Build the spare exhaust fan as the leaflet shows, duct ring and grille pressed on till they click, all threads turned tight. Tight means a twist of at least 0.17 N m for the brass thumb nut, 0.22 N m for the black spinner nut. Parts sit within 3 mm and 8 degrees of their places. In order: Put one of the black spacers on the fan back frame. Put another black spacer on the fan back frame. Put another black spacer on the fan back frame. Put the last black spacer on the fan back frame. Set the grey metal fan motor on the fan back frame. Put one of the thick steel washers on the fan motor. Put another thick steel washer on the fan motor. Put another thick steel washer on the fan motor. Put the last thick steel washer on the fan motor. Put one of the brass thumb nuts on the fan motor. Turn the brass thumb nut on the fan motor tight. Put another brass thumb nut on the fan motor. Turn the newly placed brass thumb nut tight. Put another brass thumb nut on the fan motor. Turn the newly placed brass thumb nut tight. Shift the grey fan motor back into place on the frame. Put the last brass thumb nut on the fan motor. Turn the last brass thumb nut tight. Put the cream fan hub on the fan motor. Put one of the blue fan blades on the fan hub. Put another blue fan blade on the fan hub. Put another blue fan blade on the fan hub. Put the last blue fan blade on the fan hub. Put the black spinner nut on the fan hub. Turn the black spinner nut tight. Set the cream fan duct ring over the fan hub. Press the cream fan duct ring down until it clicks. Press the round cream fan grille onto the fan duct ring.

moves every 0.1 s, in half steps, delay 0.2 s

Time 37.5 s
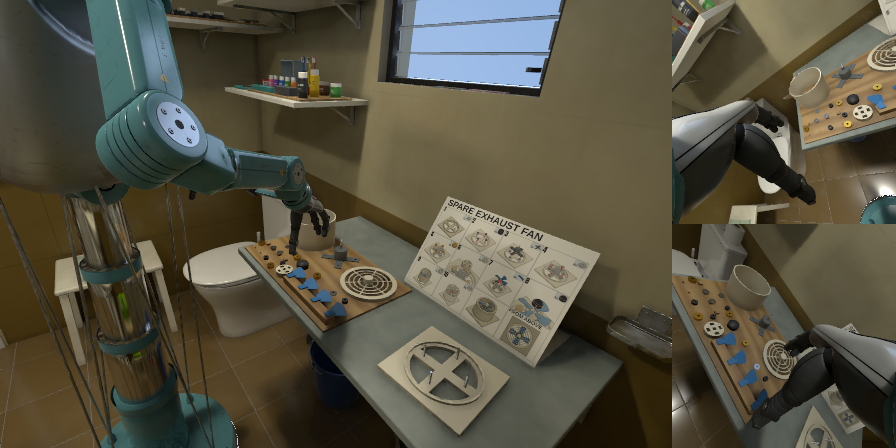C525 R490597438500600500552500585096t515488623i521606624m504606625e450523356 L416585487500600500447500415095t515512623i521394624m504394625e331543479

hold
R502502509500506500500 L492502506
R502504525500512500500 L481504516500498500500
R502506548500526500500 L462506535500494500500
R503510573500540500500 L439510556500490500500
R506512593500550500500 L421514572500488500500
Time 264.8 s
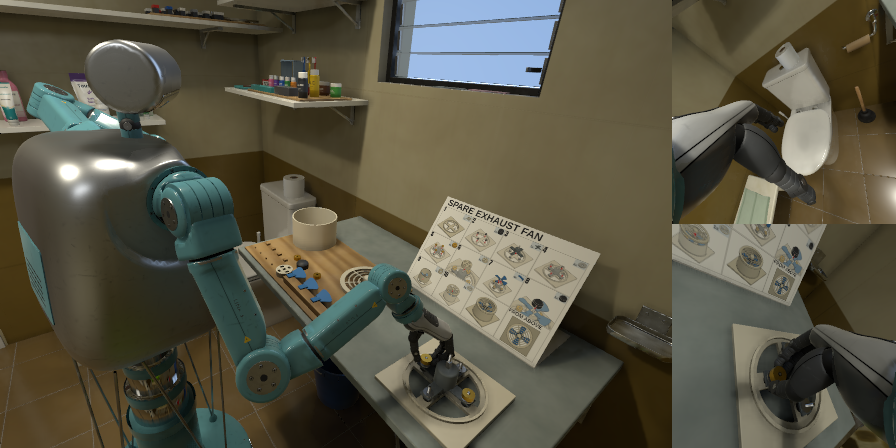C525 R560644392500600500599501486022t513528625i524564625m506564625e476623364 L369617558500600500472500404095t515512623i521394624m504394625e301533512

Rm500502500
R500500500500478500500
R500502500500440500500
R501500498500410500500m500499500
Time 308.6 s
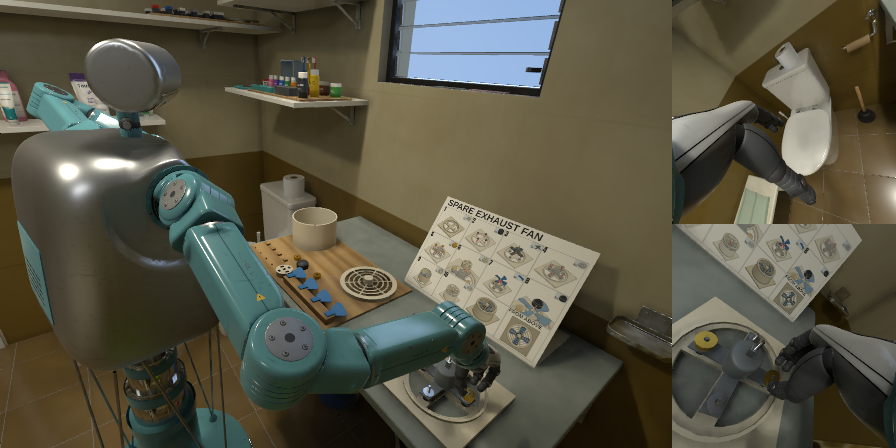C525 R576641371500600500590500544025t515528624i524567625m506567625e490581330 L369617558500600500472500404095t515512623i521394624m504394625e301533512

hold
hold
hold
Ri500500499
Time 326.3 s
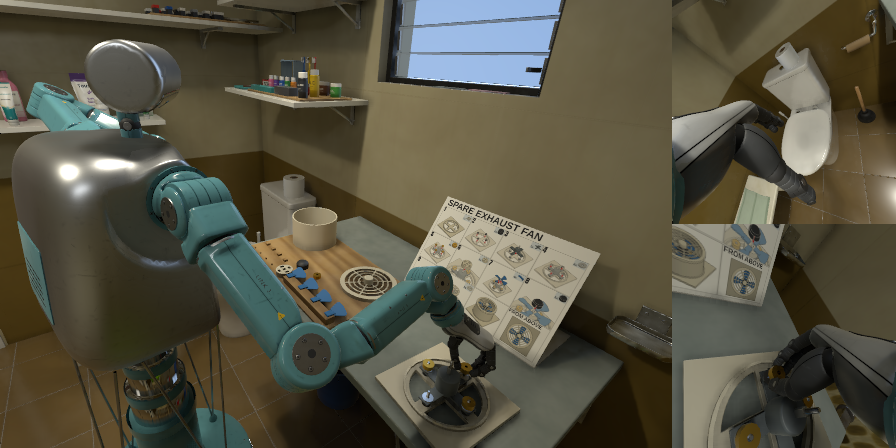C525 R578641384500600500596500471016t515531624i524563626m506562625e495601349 L369616558500600500472500404095t515512623i521394624m504394625e301533512

R501508498502446501500
R502506501502466501500
R500506500500494500500
R500504500500534500500
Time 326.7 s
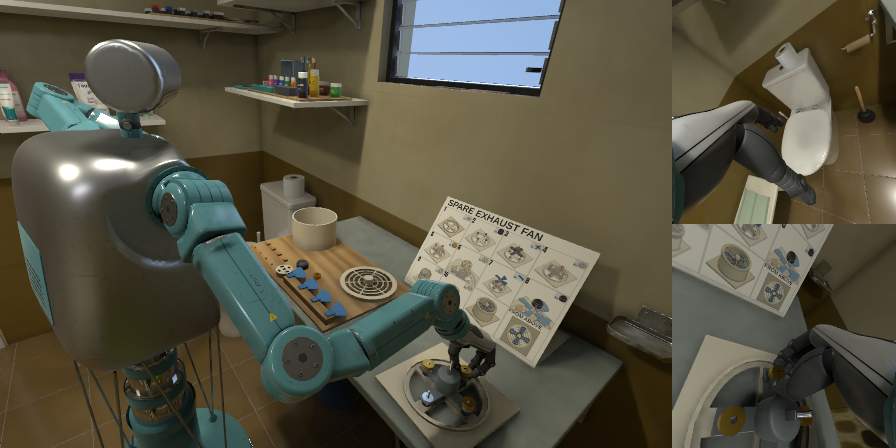C525 R578643384500600500600500508016t516531624i524563626m506562625e493598342 L369616558500600500472500404095t515512623i521394624m504394625e301533512

R498504501500568500500
R499502502500588500500
R499504502500592500500
R499502502500592500500
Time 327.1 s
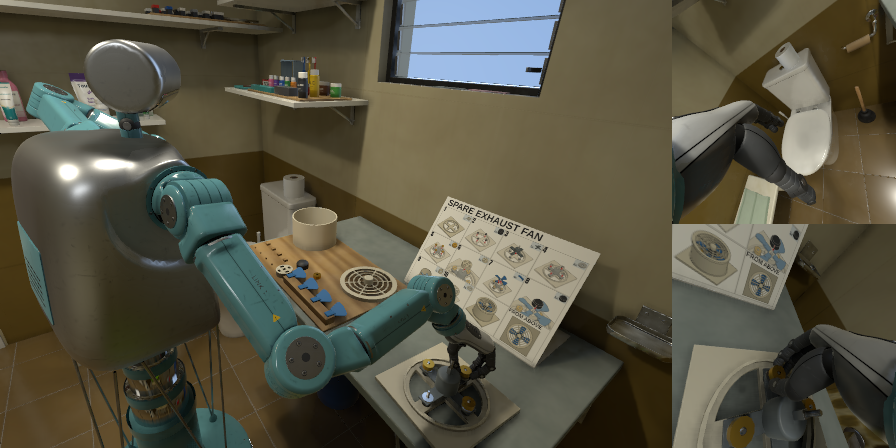C525 R578644384500600500598500478016t515531624i524563626m506561625e494600346 L369616558500600500472500404095t515512623i521394624m504394625e301533512

R499502502500592500500
R499502502498592499500
R499502502498592499500t502510498i499493498m500497499
R500502500499592502500t501503500i500498500m500499500
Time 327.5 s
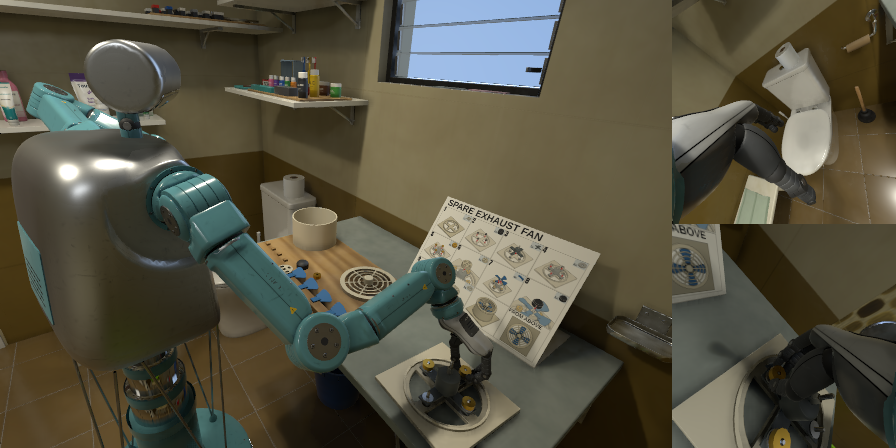C525 R578644384500600501564500423016t515531624i524562625m506561625e500606362 L369616558500600500472500404095t515512623i521394624m504394625e301533512

R499502502499580502500t500499500i500501500m500501500
R502500501498520499500i500502500m500502500
R502500499498452499500t501499500i500502500m500502500e481514447
R501500496498418499500t501498500i500502500m500502500
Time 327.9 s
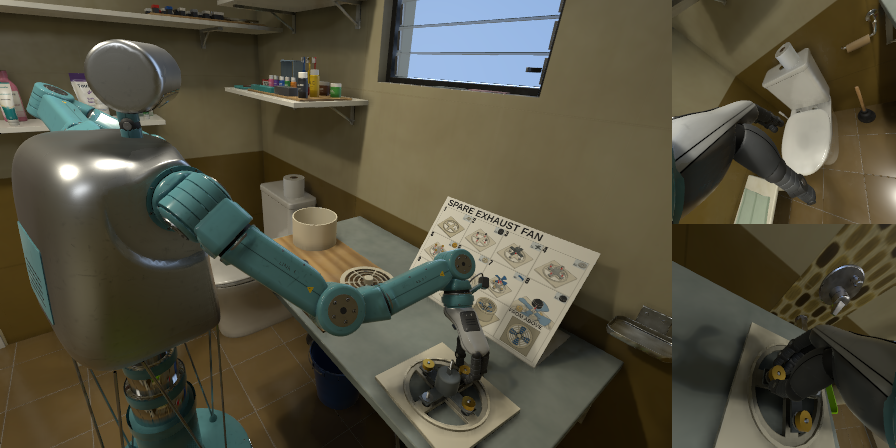C525 R578644385500600501512501401019t514529625i525563626m506563625e507603381 L369617558500600500472500404095t515512623i521394624m504394625e301533512

R501498498500410500500t501498500i500503500m500502500
R500498500502408501500
R500498500502408501500i500501500
R500498500500410500500e467476413
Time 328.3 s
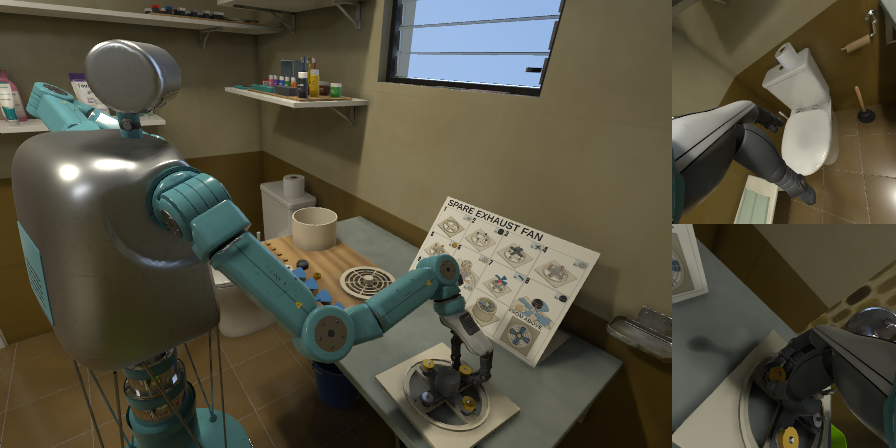C525 R579644384500600500564500423024t515527625i525566626m506565625e502605367 L369616558500600500472500404095t515512623i521394624m504394625e301533512

R502498501501410498500t500504500i499496500m500498501
R502498501502408501500t500504499i499498499m500499500
R502498501502420501500t500508498i499496499m500497499
R502498501502482499500t500501500i500499500m500499500
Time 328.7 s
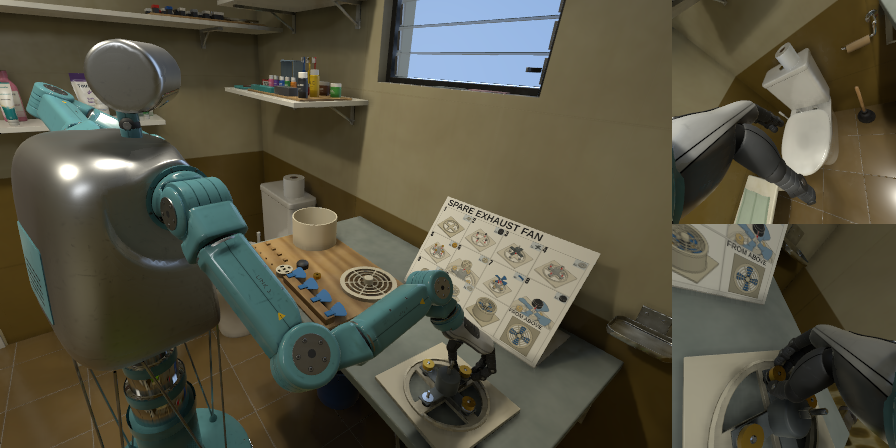C525 R579644384500600499598500478022t515528624i524565626m506565625e495602349 L369616558500600500472500404095t515512623i521394624m504394625e301533512

R502498499501550498500t500505499i500497500m500497499
R502498501500584500500t500510498i499495499m500495499
R500500500500590500500t501513496i499494498m500494497
R501498498500592500500m500495498
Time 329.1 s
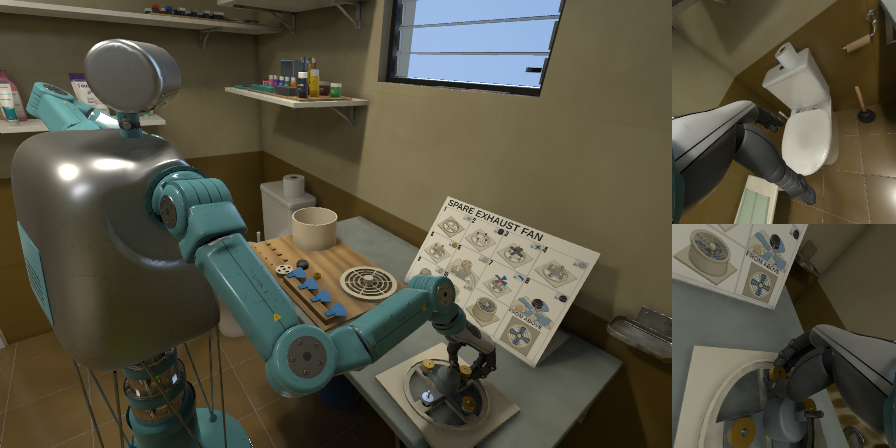C525 R579644384500600500597500478019t515529624i524563625m506563625e494600346 L369616558500600500472500404095t515512623i521394624m504394625e301533512

R501498498500592500500t502513496i499494498m499494498
R500498500498590499500t502513497
R500498500498590499500t502510498i499496499m500496499
R501498498498590499500t501503500i500499500m501499500
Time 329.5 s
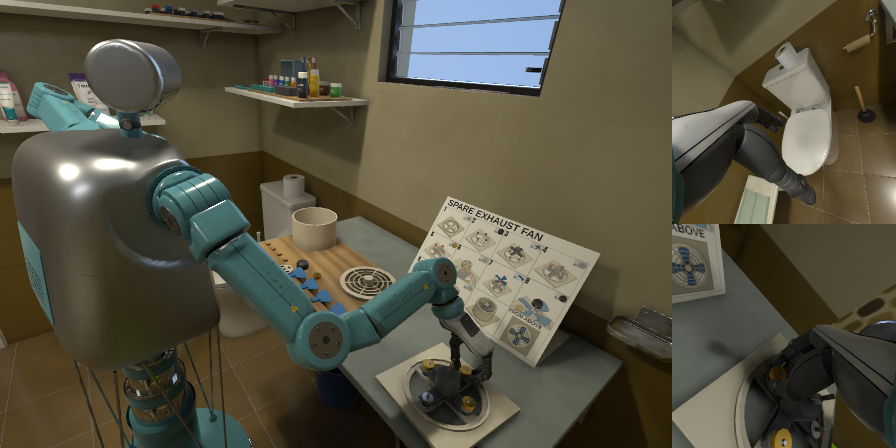C525 R579644385500600501563501422017t515530624i524562625m506562625e500605362 L369617558500600500472500404095t515512623i521394624m504394625e301533512

R500498500498578499500t500499500i500501500m501501500
R500498500498516499500i500502500m500502500e511490513
R500500500500450500500t500499500i500502500m500503500
R501500498500416500500
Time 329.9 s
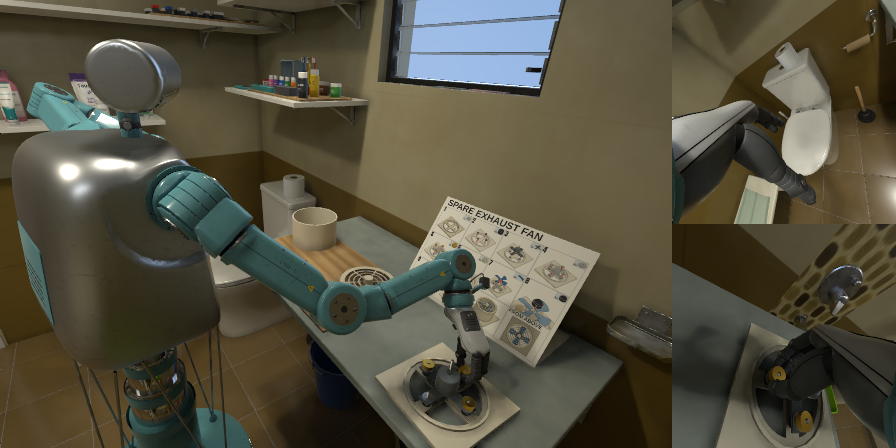C525 R579643385500600500511500401020t514529625i524563625m507563625e508602381 L369617558500600500472500404095t515512623i521394624m504394625e301533512

R500500500500408500500t500500499i500501500
R500502500500408500500
R498502499502408501500e464486403
R500500500502408501500
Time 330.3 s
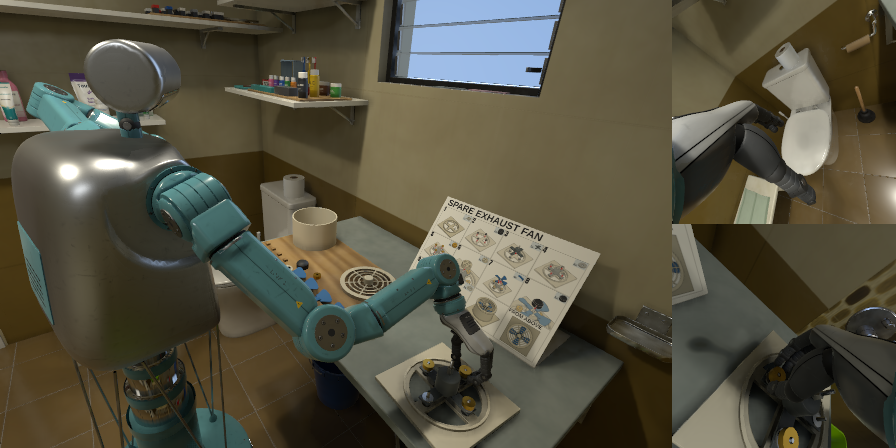C525 R579644384500600499563499423023t515527624i524565625m507565625e502605367 L369617558500600500472500404095t515512623i521394624m504394625e301533512

R499498502502406501500t500499500i500498500m500497500
R499498502500406500500t500502500i499500500m500499500
R499498502501420498500t501506499i499498499m500497499
R499498502502480499500t501511498i499496499m499496498
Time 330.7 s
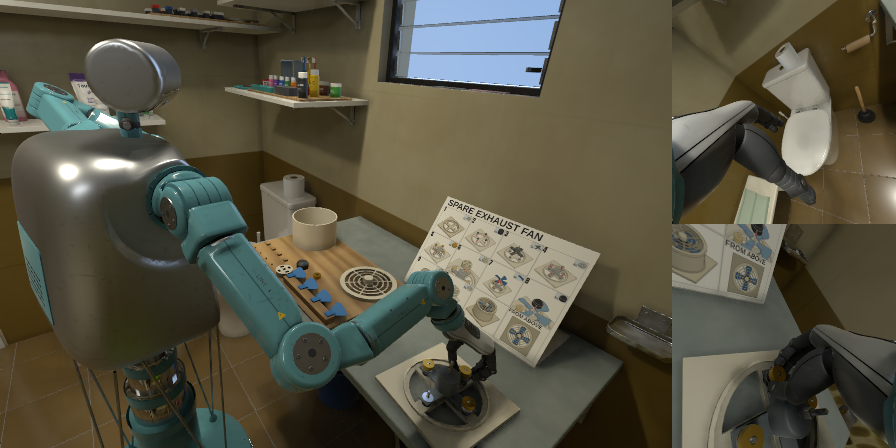C525 R579644384500600500597500477022t515527624i524564625m507564625e495601349 L369616558500600500472500404095t515512623i521394624m504394625e301533512

R500500500502546501500t501512497i500495499m499495498
R501500502500582500500t500508498m500497499
R501498502500590500500t502509498i499495499m500497499
R502498501500592500500t503510498
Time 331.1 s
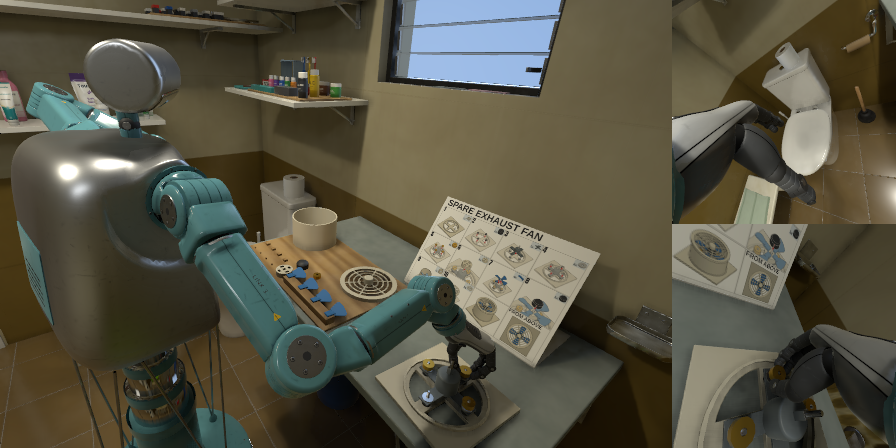C525 R579644384500600500598500478017t514530623i524563625m506562624e494600346 L369616558500600500472500404095t515512623i521394624m504394625e301533512

R500500500500592500500t503511497i499495499m500496499
R500500500498592499500t503512497m500496499
R500500500498590499500t502509498i500496499m500497499
R502500501498590499500t501503500i500499500m500499500
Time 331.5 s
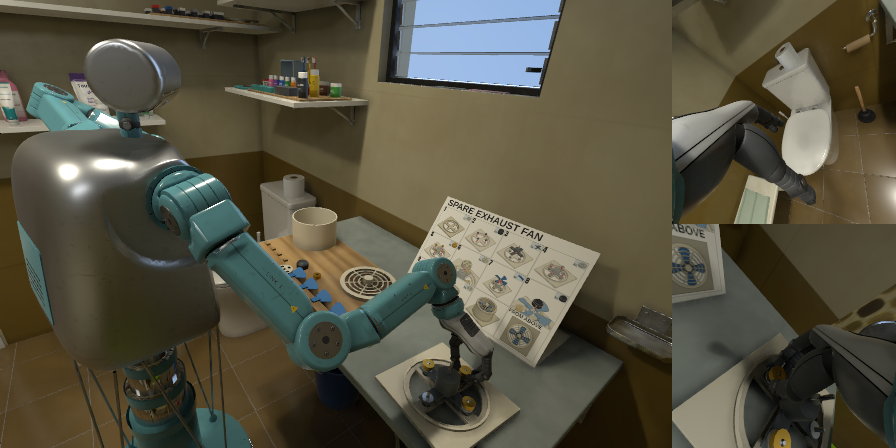C525 R578644384500600501563501423017t514530624i523563625m506561624e500605362 L369616558500600500472500404095t515512623i521394624m504394625e301533512

R502498501498586499500t500499500i500501500m500501500
R500498500498554499500t500499500i500502500m500502500
R500500500500520500500t501499500i500503500m500502500
R498500499500504500500t501499500
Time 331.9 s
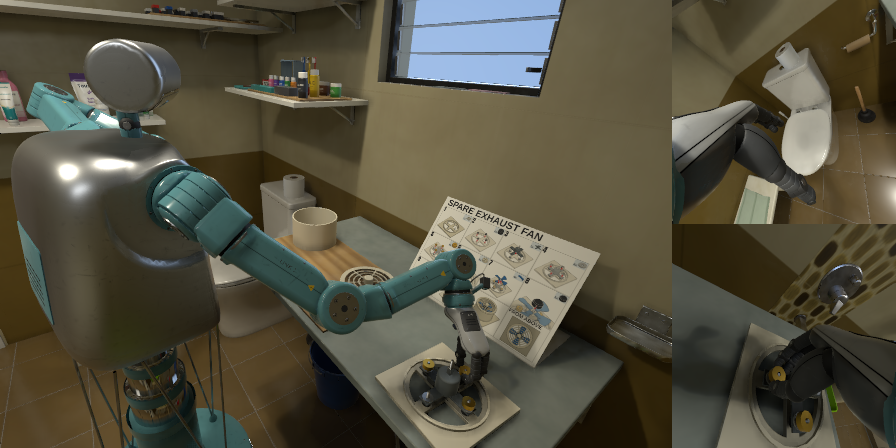C525 R579643385500600500507500400019t513528624i524563625m506562625e508602381 L369617558500600500472500404095t515512623i521394624m504394625e301533512

hold
hold
R502502501500464500500e487514457
R502502499500428500500
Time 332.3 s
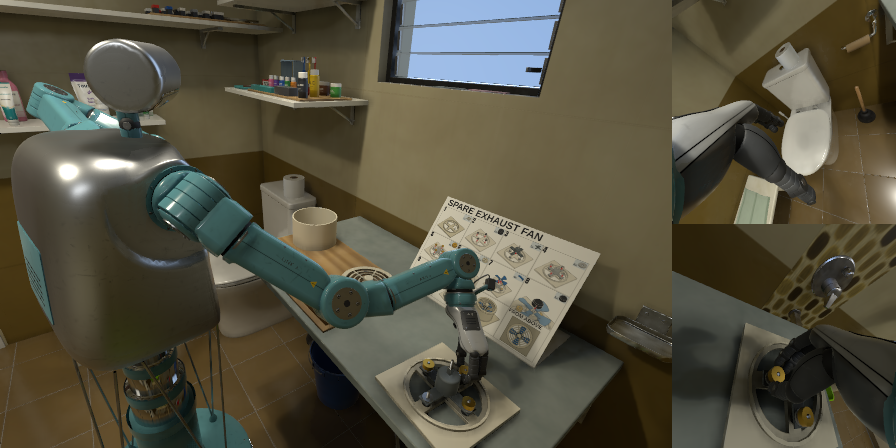C525 R578643384500600500503500400023t513527624i524566625m506563625e509600384 L369616558500600500472500404095t515512623i521394624m504394625e301533512

R499500498500410500500m500501500
R498498499500408500500t501500500m500502500
R500498500500410500500
R500500500500410500500
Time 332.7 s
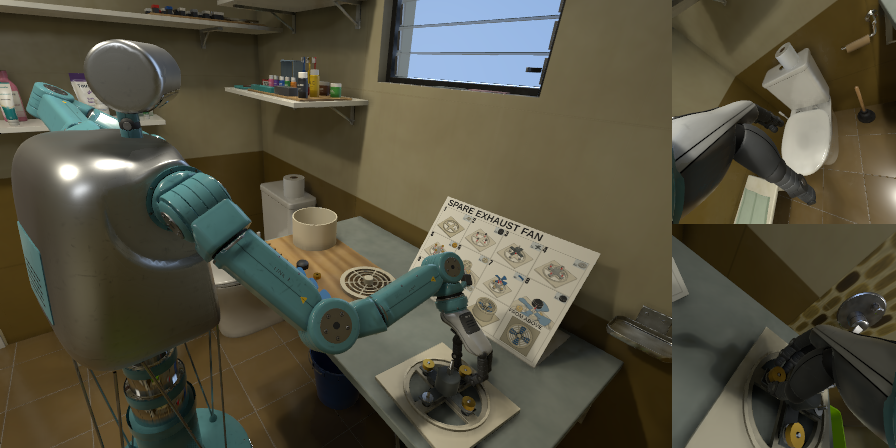C525 R579644384501600500551499414023t514527624i524566625m506564625e504604371 L369616558500600500472500404095t515512623i521394624m504394625e301533512

R500500500502410501500
R500500500502410501500t501503500i500498500m500498500
R502498501500410500500i500499500m500500501
R502498501500422500500t501506499i500497500m500498500
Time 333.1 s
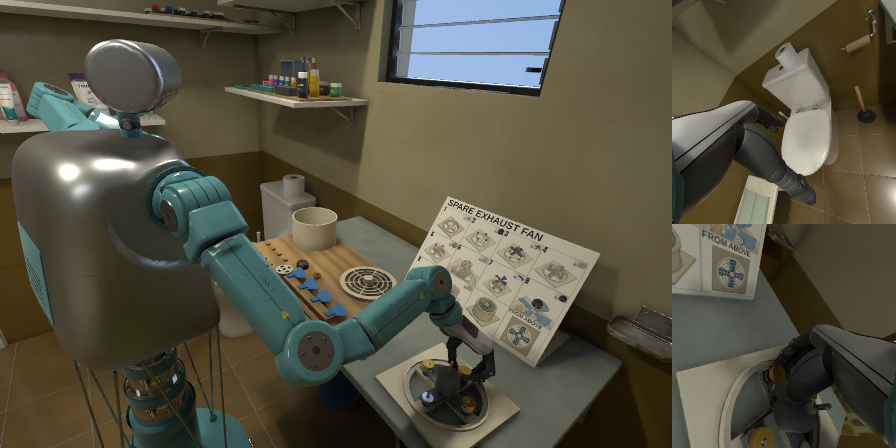C525 R578644384500600500593500462024t515527624i524566625m506565625e497603352 L369616558500600500472500404095t515512623i521394624m504394625e301533512

R502498499502482501500t501510498i499496499m500496499e498486485
R503500497502548501500t501512497i499495499m500495498
R502500499501584498500i499496498
R501500498501592498500t500513496i499494498m500495498
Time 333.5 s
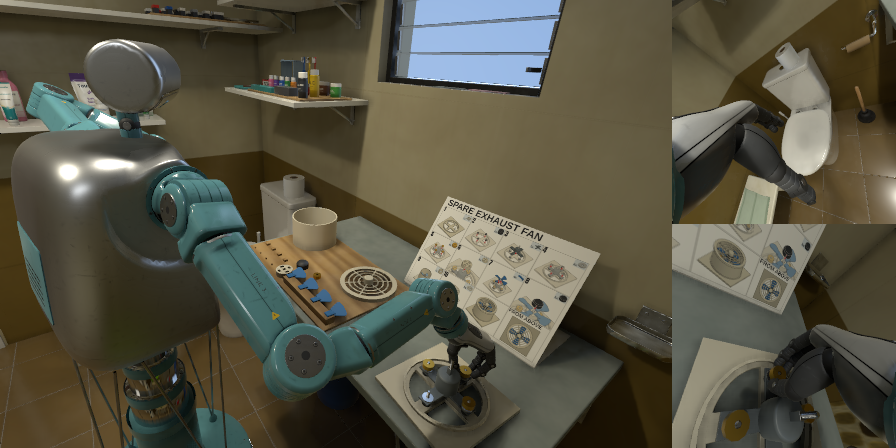C525 R578644384500600500600500493018t516530624i523563625m506564625e494597343 L369616558500600500472500404095t515512623i521394624m504394625e301533512

R501500498500592500500
R501498498500590500500i500495499
R501498498498590499500
R501500498498590501500t501509498i499497500m499496499
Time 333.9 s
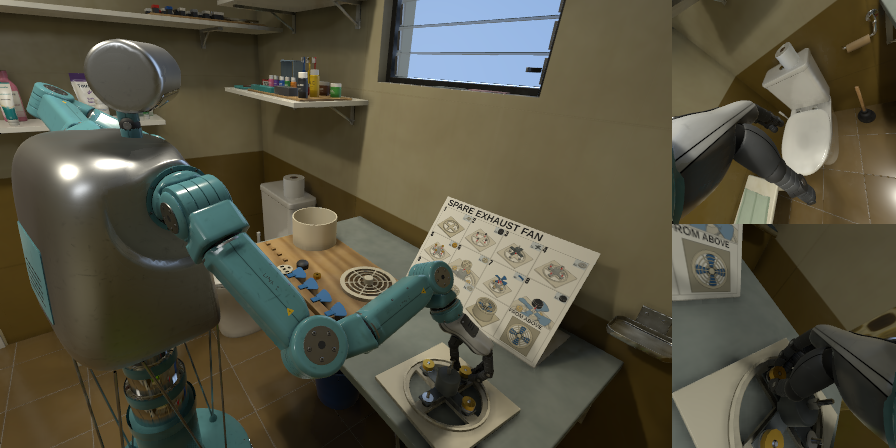C525 R579644385500600501575500434017t515531624i523563625m507563625e498604357 L369617558500600500472500404095t515512623i521394624m504394625e301533512

R500500500499590502500t501503500i499499500m500499500
R498498499500576500500t501500500i499501500m500501500
R498500499498516499500t500499500i500502500
R500500500498450499500t500499499i500502499m500502499e480514445
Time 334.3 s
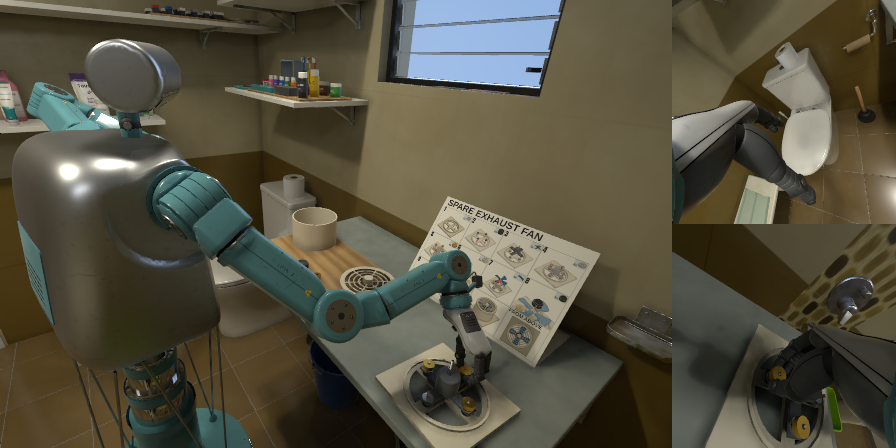C525 R579644384500600501519501402019t515530625i524563625m507564625e506603377 L369617558500600500472500404095t515512623i521394624m504394625e301533512

R500500500500416500500m500501500
R498500499500408500500
R500500500500408500500
R500500500500408500500
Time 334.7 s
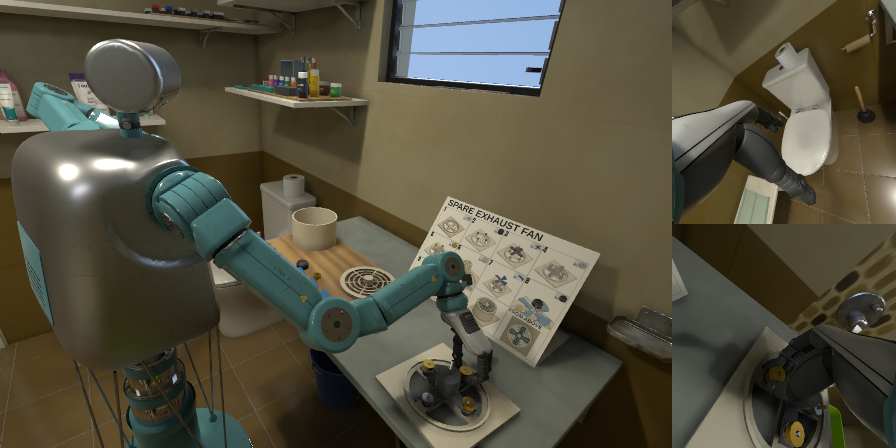C525 R579644384500600500550500413022t515528624i523565624m507566625e504604371 L369616558500600500472500404095t515512623i521394624m504394625e301533512

R499500502502408501500i500499500
R499500502502406501500t500499500i500501501m500498500
R501498502502406501500i500498501m500497500e478460428
R501498502502420499500t500498501
